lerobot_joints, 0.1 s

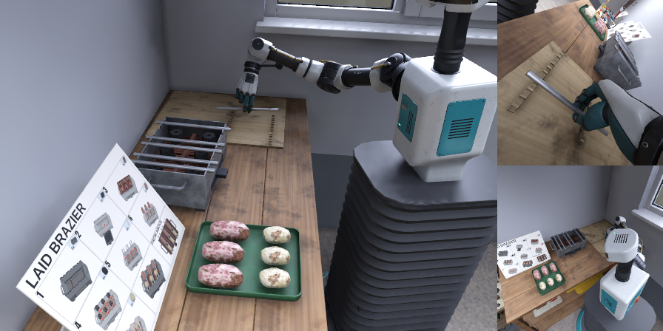R joints 36 61 71 91 -100 -86, 453 -537 864, 14 -4 -99, 24 97 0, 7, tips 15 36 124, 24 57 125, 7 58 125, -10 40 59, -21 39 53. Torso joints 256. Base. Camera 638 867 1561, -12 -82 -57, -99 12 3
{"j1.pos": 35.8, "j2.pos": 60.7, "j3.pos": 71.3, "j4.pos": 91.3, "j5.pos": -100.5, "j6.pos": -86.0, "grip.pos": 7, "thumb_x.pos": 15.1, "thumb_y.pos": 35.6, "thumb_z.pos": 124.2, "index_x.pos": 24.0, "index_y.pos": 56.7, "index_z.pos": 124.9, "middle_x.pos": 6.9, "middle_y.pos": 57.6, "middle_z.pos": 125.1, "ring_x.pos": -9.8, "ring_y.pos": 40.1, "ring_z.pos": 59.0, "little_x.pos": -21.2, "little_y.pos": 39.5, "little_z.pos": 53.2, "t1.pos": 256.1, "forward.pos": 0.0, "left.pos": 0.0, "turn_left.pos": 0.0}

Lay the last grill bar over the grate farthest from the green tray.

{"j1.pos": 45.0, "j2.pos": 52.2, "j3.pos": 72.6, "j4.pos": 81.3, "j5.pos": -105.1, "j6.pos": -78.7, "grip.pos": 0, "thumb_x.pos": 16.9, "thumb_y.pos": 49.4, "thumb_z.pos": 119.2, "index_x.pos": 22.9, "index_y.pos": 51.3, "index_z.pos": 122.9, "middle_x.pos": 6.3, "middle_y.pos": 52.1, "middle_z.pos": 122.6, "ring_x.pos": -9.8, "ring_y.pos": 40.7, "ring_z.pos": 57.8, "little_x.pos": -21.1, "little_y.pos": 40.4, "little_z.pos": 52.0, "t1.pos": 256.1, "forward.pos": 0.0, "left.pos": -0.2, "turn_left.pos": 0.0}
